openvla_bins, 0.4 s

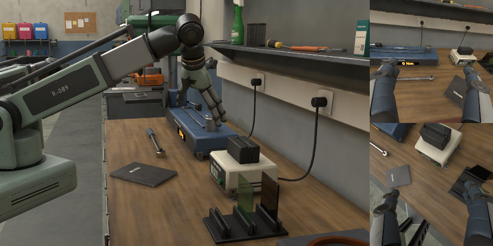R 40 -34 1031, 12 77 62, 75 34 -57, 126, tips 0 -75 146, 12 74 147, -12 74 147. L -301 -162 1521, 95 26 14, 9 18 -98, 126, tips 0 75 145, 12 -74 147, -12 -74 147. Camera 520, 0 -97 -24

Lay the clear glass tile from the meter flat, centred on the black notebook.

134 130 139 125 137 127 246 128 132 128 128 124 128 128 124 128 128 128 128 128 128 128 255 128 128 128 128 128 128 128 128 128
